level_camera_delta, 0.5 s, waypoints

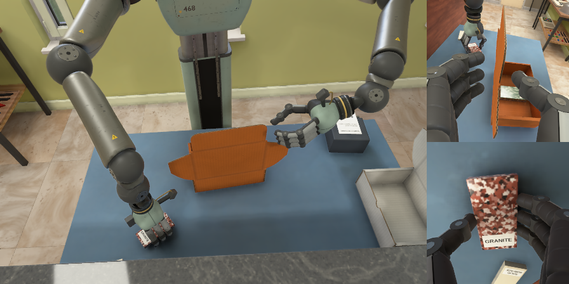R -221 826 357, 2 100 -1, 63 -2 -78, 49, tips 0 -35 144, 23 31 146, 0 31 146, -23 31 146. L 143 575 515, -94 31 -12, -15 -7 99, 34, tips 0 27 145, 23 -25 147, 0 -25 146, -23 -25 147. Base. Camera 858, -4 77 64, 100 6 0

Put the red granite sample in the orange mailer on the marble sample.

R486413541500486500485t500520495i500490498m500489498r500489498 L500499501500500500499t500500500i500500500m500500500r500500500 B500500500
